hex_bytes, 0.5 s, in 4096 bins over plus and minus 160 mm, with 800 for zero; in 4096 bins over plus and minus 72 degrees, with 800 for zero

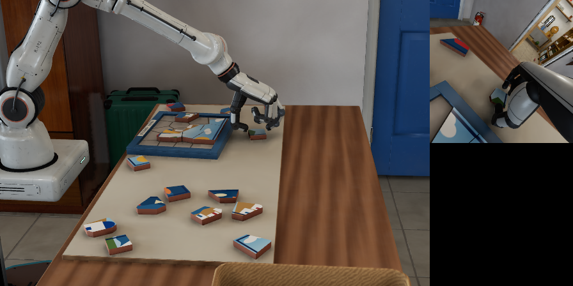R 104 667 1764, 0 100 0, 100 0 7, 30, tips 22 31 156, 23 103 158, 9 62 105, -14 57 94, -30 56 84. Base. Camera 697, -1 37 93, 100 3 0

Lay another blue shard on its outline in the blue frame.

7FF7FD852800800800CCE8048237E680D7D77EA800800800800800800800800800800800800
